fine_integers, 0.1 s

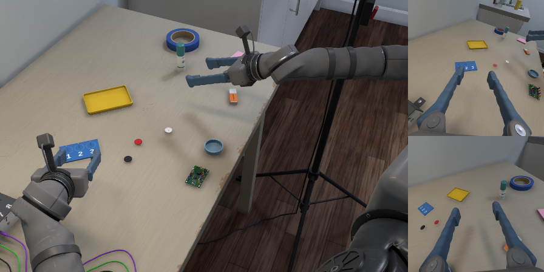R 703 -238 130, 88 19 -44, 20 -98 -3, 84. L 699 169 113, 60 -66 -45, -73 -68 0, 61. Camera 34 497 865, 48 -53 -70, -73 -68 2
70256,-23844,13030,-25516,-2305,-15860,8424,69893,16944,11264,21668,-9454,13326,6086

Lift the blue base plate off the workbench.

75635,-20375,11379,-26152,-2162,-15472,7923,74740,15008,9626,23243,-8115,13360,5283
